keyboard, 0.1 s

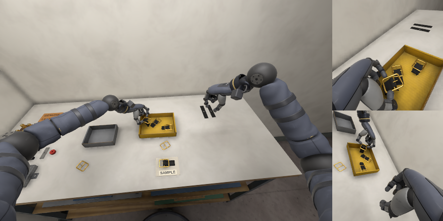R 199 400 406, 0 100 0, -71 0 70, 13, tips 15 27 124, 15 66 126, 6 44 74, -10 41 66, -21 39 60. L -119 566 470, 37 90 -22, -44 -4 -90, 21, tips 18 -21 107, 17 -70 108, 6 -46 62, -10 -44 55, -22 -42 50. Base. Head 0 46. Camera 621, 0 72 69, 100 0 0

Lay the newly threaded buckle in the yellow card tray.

L> f2 s1 x15
